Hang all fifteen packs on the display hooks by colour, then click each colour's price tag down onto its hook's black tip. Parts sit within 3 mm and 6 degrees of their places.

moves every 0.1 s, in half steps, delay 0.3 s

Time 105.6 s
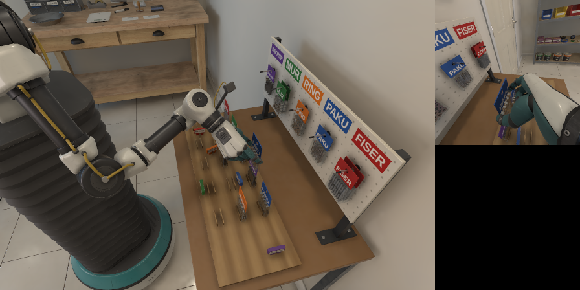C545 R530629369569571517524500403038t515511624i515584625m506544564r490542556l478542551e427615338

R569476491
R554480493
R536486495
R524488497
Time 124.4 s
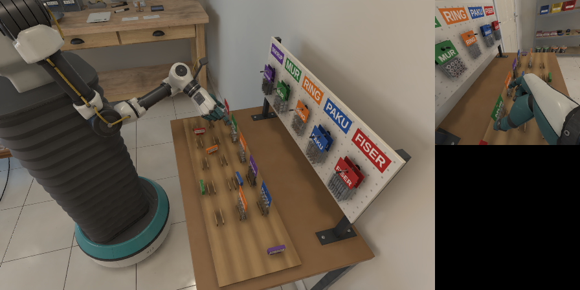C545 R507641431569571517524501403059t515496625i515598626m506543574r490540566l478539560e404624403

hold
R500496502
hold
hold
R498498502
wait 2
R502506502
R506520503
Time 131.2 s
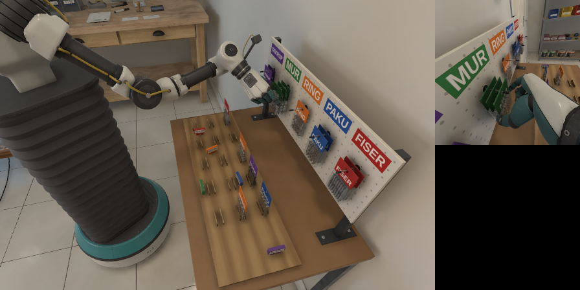C545 R551621428568571517524500403039t515510624i515583625m506545563r490542556l478541551e440604412

Rt499500500i500500501r500499500l500499500
Rt499498500i500502500
Rt499496500i500504500
Rt500490500i500510500m500499503r500499502l500500501
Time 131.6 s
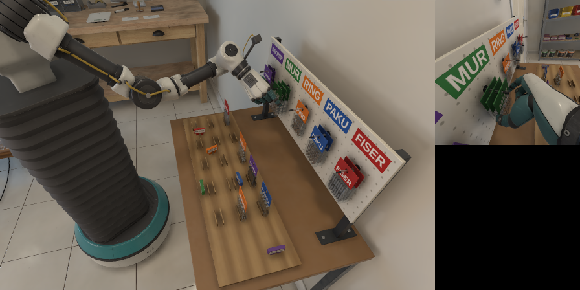C545 R551622428568571517524501403040t516510624i515584625m506545563r490543556l478542551e440604412

R496496499t500487500i500514500m500499506r500499504l501498503
R488496498t500490500i500509500r500499507l501498505
R475494493m500500506l501499503
R452496488m500500506l500500502
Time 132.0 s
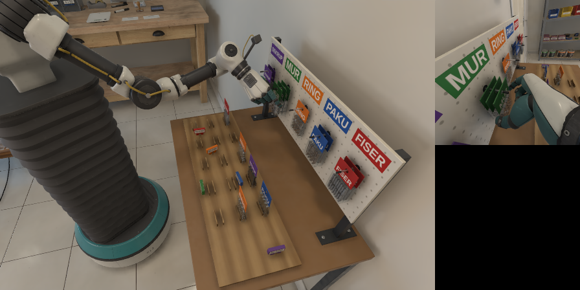C545 R551622428568571517524501403050t515503625i515592626m506545564r490541557l478541551e440604412

R431498481m500499505r500500502l500500502
R415510469r500500502
R410522458r500500502
R416540447m500500501r500500502l501500502
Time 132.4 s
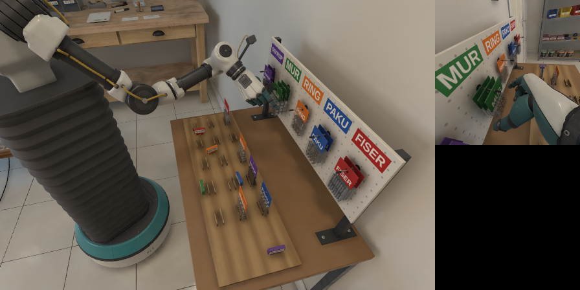C545 R545622426568571517524500403060t515496624i515598626m506544572r490541563l478540555e437607409

R423552440
R433556438
R442550443l500500501
R453544452
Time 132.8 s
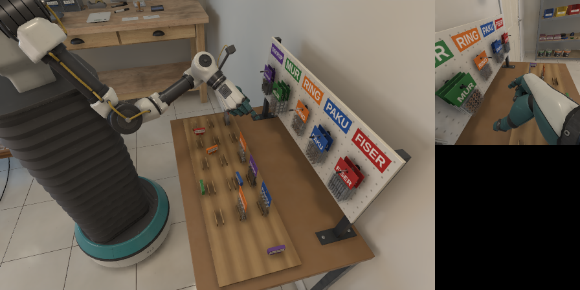C545 R528628417568571517524501403060t515496624i515598626m506543574r490540565l479539558e426615395

R463534463
R472524475
R480514485
R489508491
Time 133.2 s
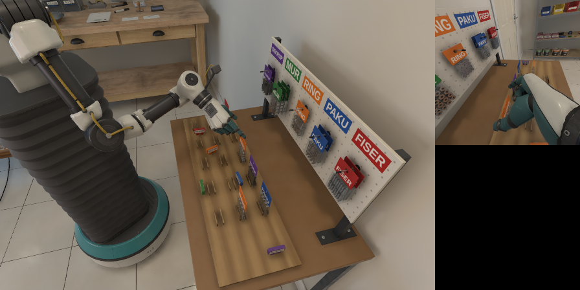C545 R517638406568571517524501403060t515496624i515598626m506543574r490540566l479539559e415617378

R493504495
hold
R498498500
hold
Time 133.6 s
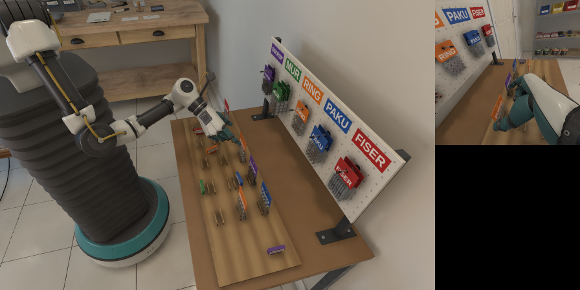C545 R514641403568571517524501403060t515496624i515598626m506543574r490540566l479539559e411617372

hold
hold
hold
R501498504
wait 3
R505508503
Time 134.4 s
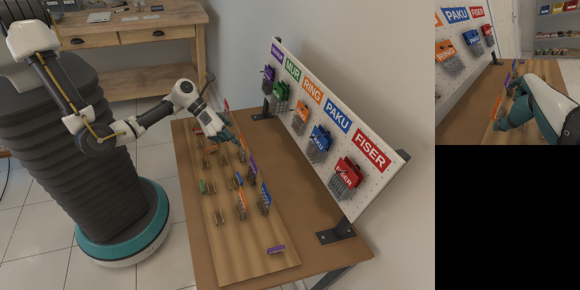C545 R514641402568571517524501403060t515496624i515598626m506543574r490540566l479539559e411617372

R509520505498500498500
R517542508
R523558507
R527564508
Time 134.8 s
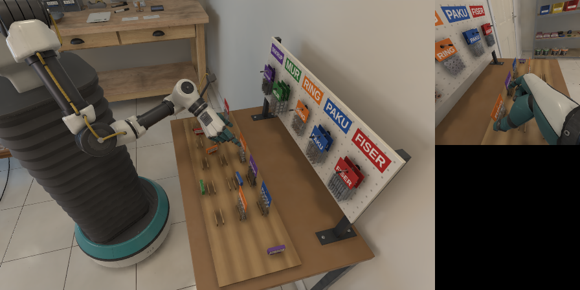C545 R514643403568571517524500403060t515496624i515598626m506543574r490540566l479539559e411617372

R525558509
R517546508
R511530505
R504516501
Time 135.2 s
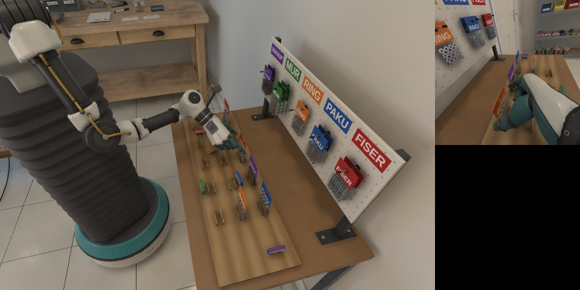C545 R519654404569571516524499403060t515496624i515598626m506543574r490540566l479539559e412619379

R502508502
hold
R500498502
hold
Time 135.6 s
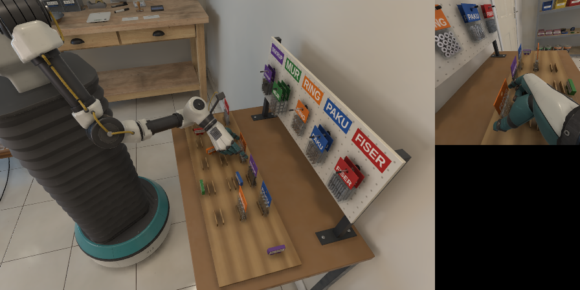C545 R522661405569571516524499403060t515496624i515598626m506543574r490540566l479539559e413620384

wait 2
R498498500t500512500i500489500
hold
R498500498t500511500
R498498500t500509499i500491499
Rt500504500i500497500m500500499
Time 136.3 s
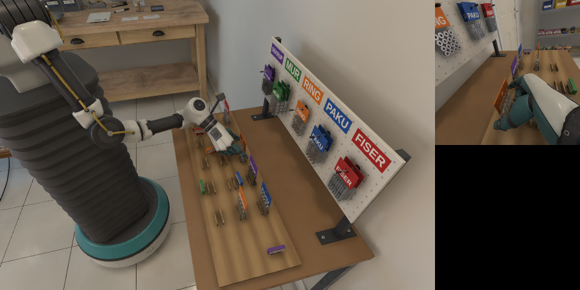C545 R522661405569571516524500403051t515501625i515592626m506543574r490540566l479539559e413620384

Rt500512500i500489500m500500497r500500498l500500498
Rt501519498i501482498r500500497l501500497
R498494500t502521498i502479498m500500497
R498486500t501522497i502478497m500500497r500500497l501501497
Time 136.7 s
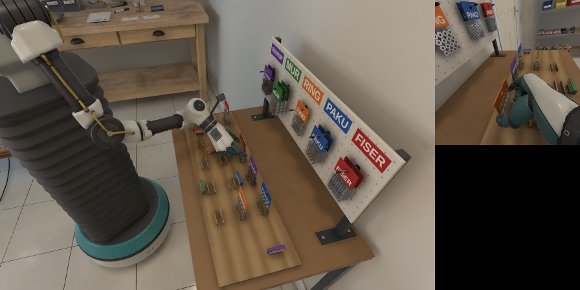C545 R522662405569571516524499403040t515509624i515585626m506543574r490540566l479539559e413620384

R498474500502498500500t501523497i502478497m500500497r500500497
R500450502m500500497l500500498
R504428499t502522497m500500497r500500497l500500498
R523410493
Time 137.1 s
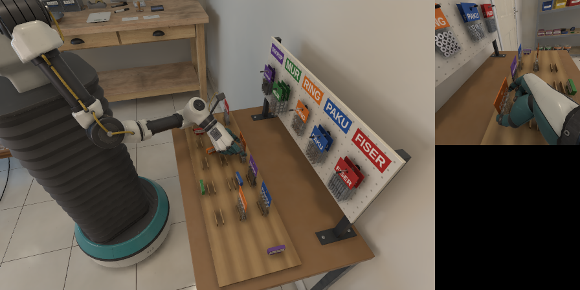C545 R522660404569571517524500403038t515511625i515584626m506544570r490540562l479540555e413620384

R543406486m500500497r500501497l500501498
R564406479
R573416476m500500497l500501498
R573426474m500501498r499501498
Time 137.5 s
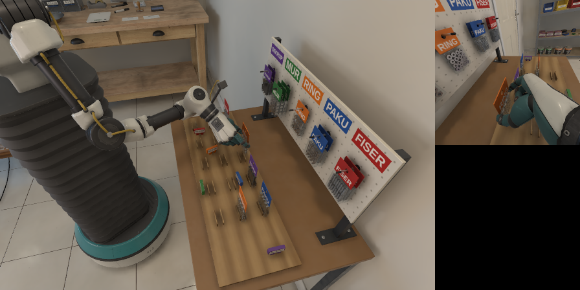C545 R525646403569570518525501403038t515511625i515584626m506544567r490540559l479540553e416617379

R567430477
R556440480
R544452484
R531464490t501522497r500502499l500501500
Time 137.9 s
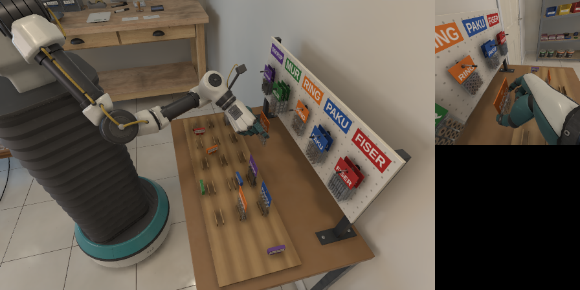C545 R539631398568571518525501403038t515511625i515584626m506544563r490542557l478541551e428610377

R521472493
R512484496
R506488497
hold
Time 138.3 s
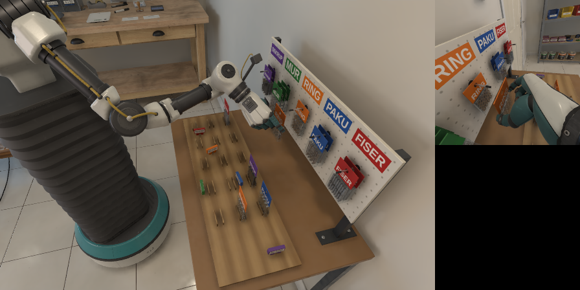C545 R548622395568571518525500403038t515511625i515584626m506545563r490543556l478542551e436604378

hold
hold
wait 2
R496496501
hold
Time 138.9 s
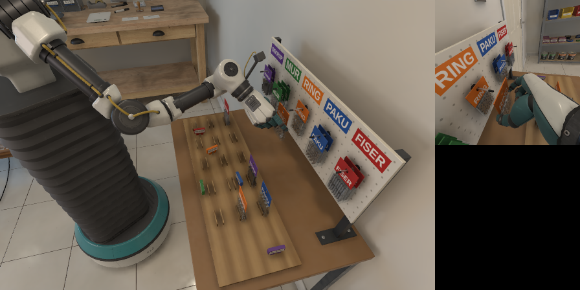C545 R549621395569571518525500403038t515511625i515584626m506545563r490543556l478542551e438603378

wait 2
R506496503498502500500
R515494506
R523494509
R525496509
R530496510
R530496510
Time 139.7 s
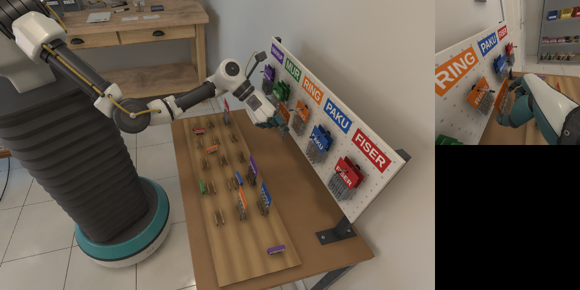C545 R551621395569571517524500403038t515511625i515584626m506545563r490543556l478542551e439603381

R532494510
R527496508
R517498506
R506500503
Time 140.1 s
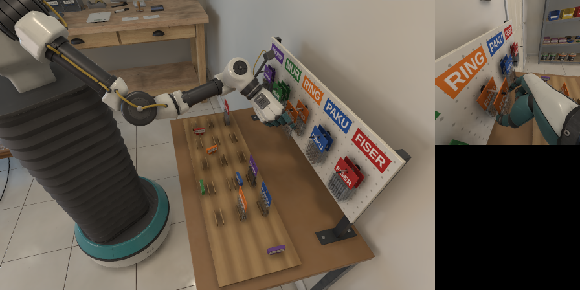C545 R557621397568571517524500403038t515511625i515584626m506545563r490543556l478542551e443601388

R500498502
R498496500
hold
hold
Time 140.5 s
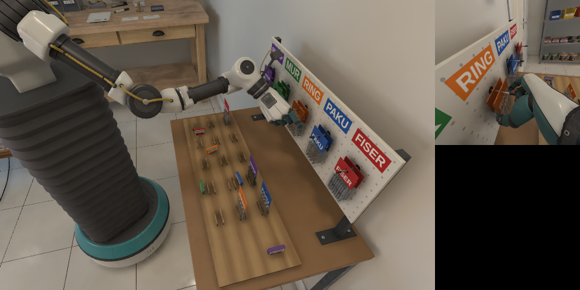C545 R562621398568571517524500403038t515511625i515584626m506545563r490543556l478542551e446599393

hold
hold
R496494499
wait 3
R498498500t500511499i501489499
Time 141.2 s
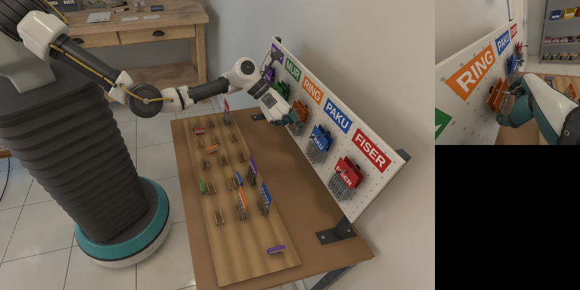C545 R562621398569571517524500403038t515511625i515584626m506545563r490543556l478542551e446599393

Rt500501500i500499500
Rt500498500i500502500
Rt500496500i500504500
Rt500489500i500510500m500499503r500499502l500499501
R494496499t500486500i500513500m500500506r500496504l501498505
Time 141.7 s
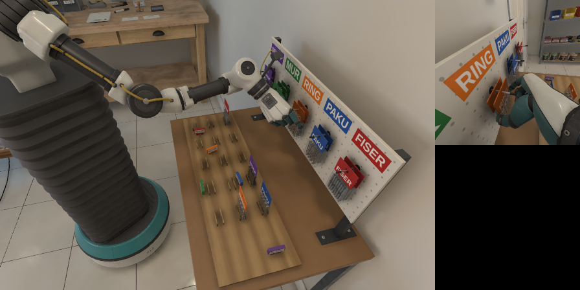C545 R562622398569571516524500403040t515510624i515585625m506545563r490543556l478542551e446599393

R485494496t500490500i500509500m500498507r500499505l500498503
R473494494i500503500m500500506r500497505l501498506
R450494487m500500505r500500506
R427498482l501499504
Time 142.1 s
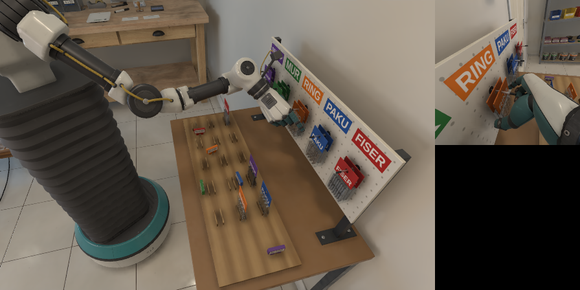C545 R562622398569571517524500403058t515497625i515597626m506544567r490541558l478540553e446599393

R407504470m500500502
R398516463m500500501r500500502l500500501
R403534455m500500501l500500501
R412550447
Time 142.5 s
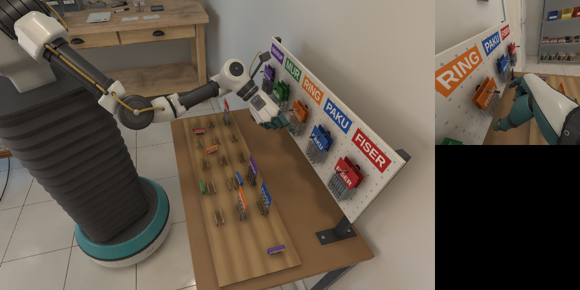C545 R551621395569571516524500403060t515496625i515598626m506544573r490540565l479539558e440602383

R424558444
R436556446
R448550457
R457538465
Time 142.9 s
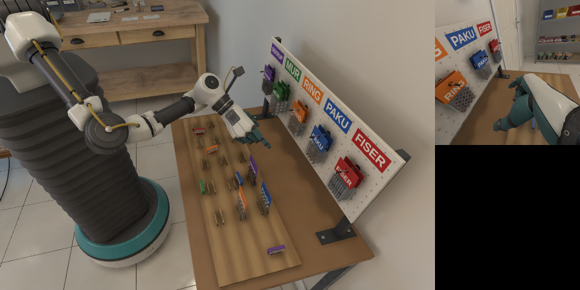C545 R533629385569571516524499403060t515496625i515598626m506544574r490540566l479539560e429601360

R468526476
R478516485
R487510492
R493504495
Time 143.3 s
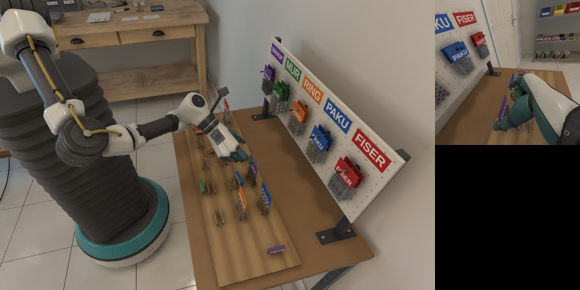C545 R523639376569571516524500403060t515496625i515598626m506544574r490540566l479539560e422594346

R498500498
hold
hold
hold
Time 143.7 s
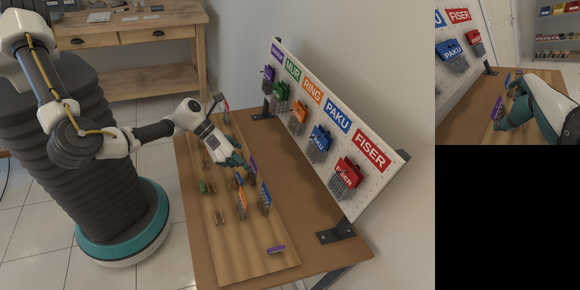C545 R520641374569571517524500403060t515496625i515598626m506544574r490540566l479539560e420592343

hold
R501500504
R501500506
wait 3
R505506503
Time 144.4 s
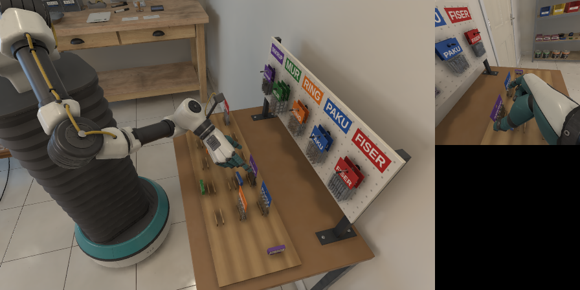C545 R521642375569571517524500403060t515496625i515598626m506544574r490540566l479539560e420593343

R509520505
R519542506
R525556509
R528564510
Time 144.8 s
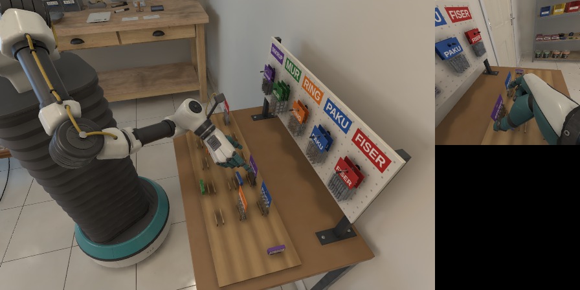C545 R521643375569571517524500403060t515496625i515598626m506544574r490540566l479539560e420594344

R524558511
R517544508
R511532505
R505518503
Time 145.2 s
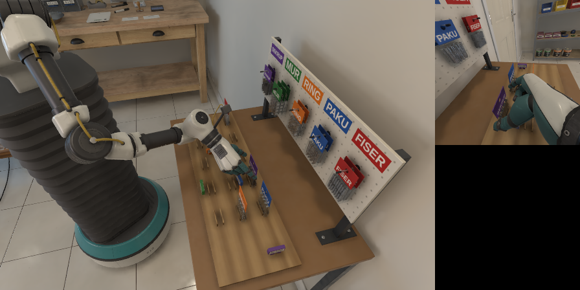C545 R526654376568571517524500403060t515496625i515598626m506544574r490540566l479539560e418605355

R502510502
hold
hold
hold
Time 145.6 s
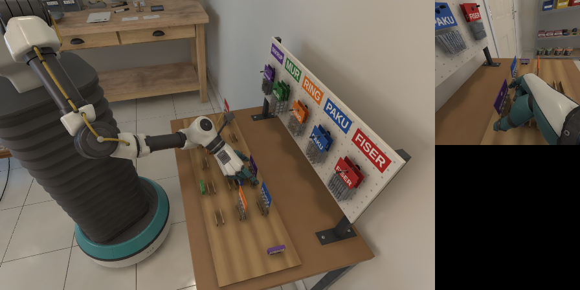C545 R529661377569571517524500403060t515496625i515598626m506544574r490540566l479539560e418610363

hold
Rt500505500i500495500
R500498502t500511500i500489500
Ri500490500
Rt500510500i500490500
Rt500502500i500501500
Rt500505500i500495500m500500499r500500499l500500499
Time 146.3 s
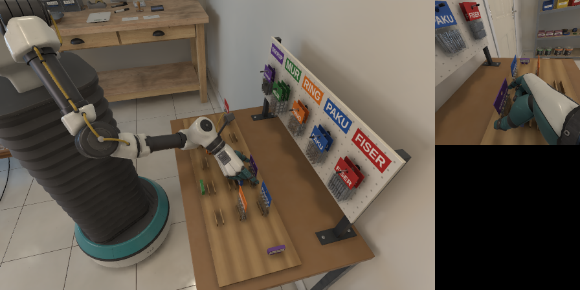C545 R529661377569571517524500403053t515500625i515592626m506544574r490540566l479539560e418610363

Rt501512499i501488499m500500497r500500497l501500498
R498496500t501520498i502478498l501500497
R498486500502500500500t501520498m500500497r500500497
R498472502t501523497i502477497m500500497r500500497l501501497
